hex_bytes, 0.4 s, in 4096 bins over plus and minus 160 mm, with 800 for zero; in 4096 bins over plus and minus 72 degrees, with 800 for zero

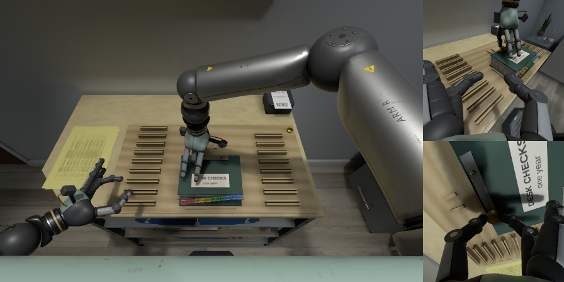R -43 613 368, -1 100 0, -30 0 -95, 19, tips 0 -20 144, 23 93 137, 0 17 146, -23 95 135. L -260 552 221, 69 30 66, 69 0 -72, 38, tips 0 29 144, 23 -101 130, 0 -27 147, -23 -102 129. Base. Head 0 55. Camera 724, 0 82 57, 100 0 0

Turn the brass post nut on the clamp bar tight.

7F57F480380B7FBDA6F798008008008007A083880080080080078C840800800800800800800B3B800800800800800800800800800800800800800800800800800
